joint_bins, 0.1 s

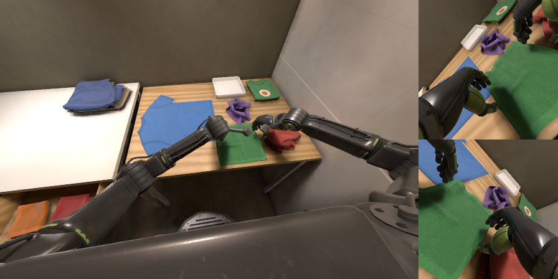R joints 42 68 -61 107 50 -47 33, 478 -312 824, -1 0 -100, 97 22 -1, 48, tips 15 16 124, 21 79 125, 4 79 125, -13 79 122, -27 81 109. L joints 45 -2 -65 86 12 -83 51, 473 -123 830, 0 0 -100, -96 29 1, 48, tips 15 -16 125, 21 -78 125, 4 -78 125, -13 -78 121, -28 -80 110. Torso joints 417. Base. Head -8 55. Camera 94 -13 1375, 57 -8 -82, -14 -99 0

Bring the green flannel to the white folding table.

128 128 128 127 128 129 126 127 128 128 128 128 128 128 128 128 128 128 128 128 128 128 128 130 126 125 123 128 129 133 127 128 128 128 128 128 128 128 128 128 128 128 128 128 128 128 129 128 128 128 128 128
